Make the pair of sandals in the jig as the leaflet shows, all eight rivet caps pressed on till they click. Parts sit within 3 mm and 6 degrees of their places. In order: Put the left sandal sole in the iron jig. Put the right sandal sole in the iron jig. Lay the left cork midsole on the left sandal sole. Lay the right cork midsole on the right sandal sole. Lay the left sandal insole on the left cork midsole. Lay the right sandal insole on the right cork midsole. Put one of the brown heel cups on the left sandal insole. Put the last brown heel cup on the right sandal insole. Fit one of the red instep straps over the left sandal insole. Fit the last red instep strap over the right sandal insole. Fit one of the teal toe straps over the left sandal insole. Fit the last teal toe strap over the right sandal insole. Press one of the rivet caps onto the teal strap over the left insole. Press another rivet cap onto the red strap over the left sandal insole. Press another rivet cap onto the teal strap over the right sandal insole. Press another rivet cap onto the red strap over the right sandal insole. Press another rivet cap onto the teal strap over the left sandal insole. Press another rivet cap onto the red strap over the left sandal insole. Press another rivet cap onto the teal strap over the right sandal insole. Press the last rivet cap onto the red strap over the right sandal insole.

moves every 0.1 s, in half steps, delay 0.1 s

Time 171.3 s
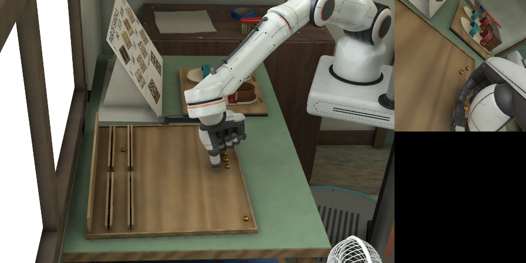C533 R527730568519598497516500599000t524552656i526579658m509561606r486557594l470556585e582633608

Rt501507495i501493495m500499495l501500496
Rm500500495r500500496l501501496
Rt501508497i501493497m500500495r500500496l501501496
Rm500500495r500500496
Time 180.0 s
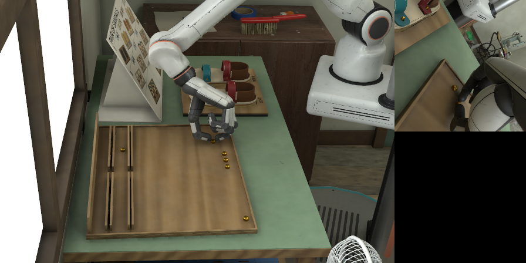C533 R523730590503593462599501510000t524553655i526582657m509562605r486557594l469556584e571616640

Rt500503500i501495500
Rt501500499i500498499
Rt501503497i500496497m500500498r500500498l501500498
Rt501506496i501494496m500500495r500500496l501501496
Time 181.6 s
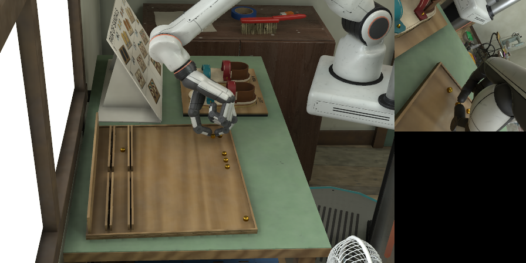C533 R523725591503592462599501510000t524553655i526580657m509564590r486560580l469559573e572614640

R506424531
R514422560
R520432586
R524448606500500500500
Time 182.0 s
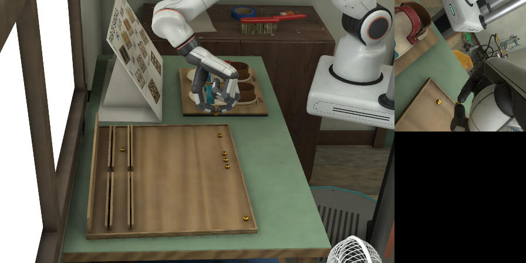C533 R526708603502592462600502510000t524553655i526580657m509564589r486560580l469559572e581602648

R525464613
R525478615
R525486615
R527494620
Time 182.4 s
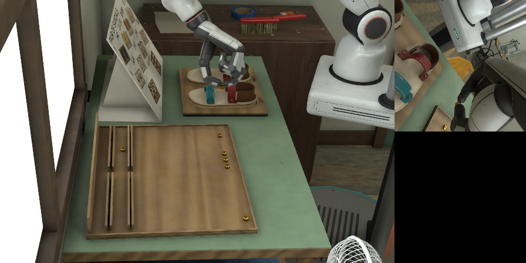C533 R530703624501592461599503510000t524553655i526580657m509564589r486560580l469559572e587595656

R528502618
R527518617504500498500
R524536608
R519560582
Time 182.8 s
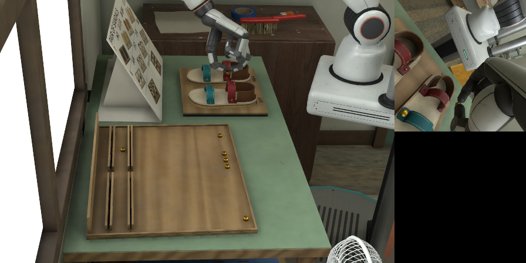C533 R535705649501592461600503509000t524553655i526580657m509564589r486560580l469559572e591591666

R514574555
R508566527
R504546510
R504524501501500501500
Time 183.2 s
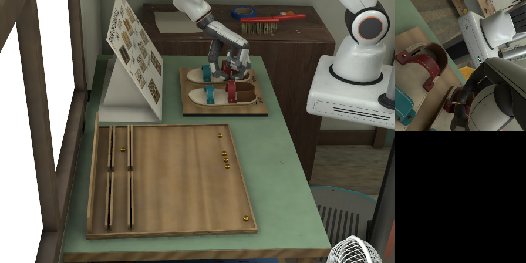C533 R537719658502592462600502509000t524553655i526580657m509564589r486560580l469559572e586595670

hold
hold
hold
hold
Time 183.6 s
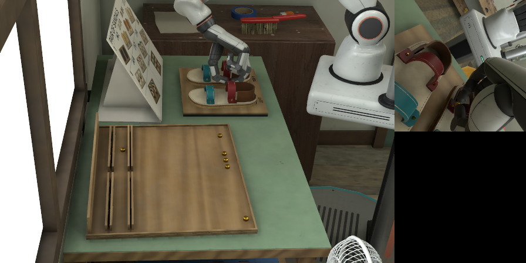C533 R537721659501593462600502509000t524553655i526580657m509564589r486560580l469559572e585596670

R501502501503500500500
R501504501504500498500
R500504500
R500504500
R501504501
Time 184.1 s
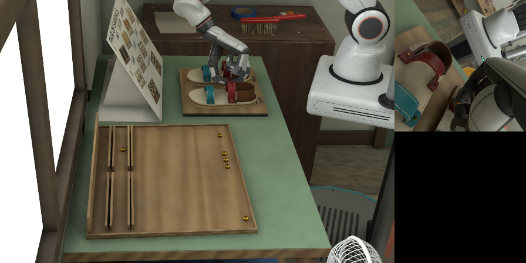C533 R537721659502593464600501509000t524553655i526580657m509564589r486560580l469559572e584596670

R503504500
R503504500
hold
R501502501
